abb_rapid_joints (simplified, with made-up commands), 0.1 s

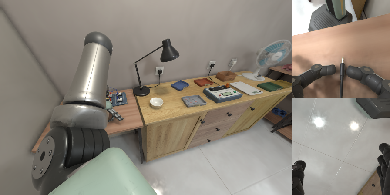R joints -9 107 -8 135 -67 1 45, 322 -411 -5, 0 0 -100, 0 100 0, 126, tips 0 -75 145, 23 74 147, 0 74 147, -23 74 147. L joints 130 40 126 95 33 62 89, 223 554 1, -35 -51 -79, -71 69 -14, 16, tips 0 18 129, 23 -103 129, 0 -16 131, -23 -101 131. Torso joints 602. Base. Head 45 38. Camera 114 61 551, 56 56 -62, 71 -71 0
T_ROB_R: MoveAbsJ [-8.7,106.8,-7.7,134.7,-66.6,0.5,44.9], v10, fine, tool0;
T_ROB_R: g_MoveTo 126.1;
T_ROB_R: Set_thumb [0.0,-75.3,145.1];
T_ROB_R: Set_index [23.0,73.6,146.7];
T_ROB_R: Set_middle [0.0,73.6,146.7];
T_ROB_R: Set_ring [-23.0,73.6,146.7];
T_ROB_L: MoveAbsJ [129.7,39.9,126.0,95.2,33.3,62.4,89.2], v10, fine, tool0;
T_ROB_L: g_MoveTo 15.8;
T_ROB_L: Set_thumb [0.0,17.7,128.5];
T_ROB_L: Set_index [23.0,-102.6,129.1];
T_ROB_L: Set_middle [0.0,-15.9,130.7];
T_ROB_L: Set_ring [-23.0,-100.9,130.7];
Set_torso [602.1];
Set_base [0.0,0.0,0.0];
Set_head [45.0,38.1];

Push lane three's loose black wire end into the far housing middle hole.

T_ROB_L: g_MoveTo 10.8;
T_ROB_L: Set_thumb [0.0,14.2,129.0];
T_ROB_L: Set_index [23.0,-102.5,129.1];
T_ROB_L: Set_middle [0.0,-12.4,130.7];
T_ROB_L: Set_ring [-23.0,-103.4,129.1];
